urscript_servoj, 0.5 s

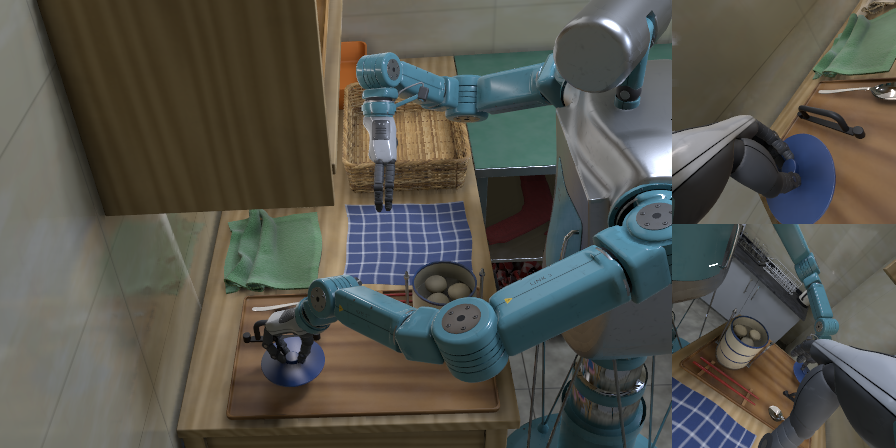R joints 55 38 -29 108 88 -96 -33, 439 -169 253, 0 1 -100, 8 100 1, 96, tips 15 -31 112, 21 124 112, 4 124 113. L joints 79 23 -93 68 55 -44 40, 629 104 76, 1 0 -100, -94 35 -1, 17, tips 15 -30 125, 22 -62 125, 4 -62 126. Torso joints 336. Base. Camera 441 1137 1221, 6 -78 -63, -100 -2 -7
servoj([0.9554, 0.6630, -0.5078, 1.8784, 1.5294, -1.6815, -0.5693]) # right
rq_move(0) # right
set_thumb([0.015, -0.031, 0.112]) # right
set_index([0.021, 0.124, 0.112]) # right
set_middle([0.004, 0.124, 0.113]) # right
servoj([1.3705, 0.4005, -1.6204, 1.1913, 0.9542, -0.7598, 0.6913]) # left
rq_move(209) # left
set_thumb([0.015, -0.030, 0.125]) # left
set_index([0.022, -0.062, 0.125]) # left
set_middle([0.004, -0.062, 0.126]) # left
set_torso([0.336])
set_base([0.000, 0.000, 0.0000])

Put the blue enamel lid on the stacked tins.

servoj([0.9554, 0.6631, -0.5080, 1.8799, 1.5291, -1.6817, -0.5679]) # right
set_index([0.021, 0.125, 0.111]) # right
set_middle([0.004, 0.125, 0.114]) # right
servoj([1.3932, 0.4493, -1.6087, 1.2902, 0.9438, -0.8101, 0.7248]) # left
rq_move(248) # left
set_thumb([0.017, -0.050, 0.118]) # left
set_index([0.021, -0.050, 0.121]) # left
set_middle([0.004, -0.054, 0.123]) # left
set_base([0.000, 0.000, -0.0002])
